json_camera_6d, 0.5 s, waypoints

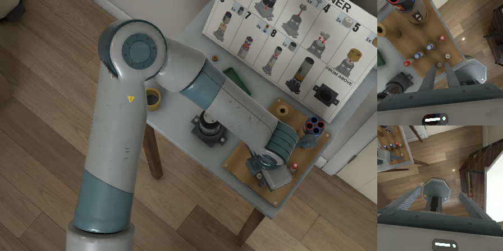R 248 332 860, 0 33 94, 50 81 -29, 128. L 171 120 1253, 1 33 94, 42 85 -31, 30. Camera 1253, -1 -33 -94
{"right": {"position": [0.248, 0.332, 0.860], "rotation": [0.865, -0.474, 0.165, 0.501, 0.815, -0.291], "gripper": 0.128}, "left": {"position": [0.171, 0.120, 1.253], "rotation": [0.907, -0.399, 0.136, 0.422, 0.854, -0.305], "gripper": 0.030}}

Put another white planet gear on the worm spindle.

{"right": {"position": [0.248, 0.332, 0.860], "rotation": [0.865, -0.474, 0.164, 0.501, 0.815, -0.290], "gripper": 0.128}, "left": {"position": [0.171, 0.125, 1.268], "rotation": [0.906, -0.400, 0.137, 0.423, 0.853, -0.305], "gripper": 0.030}}
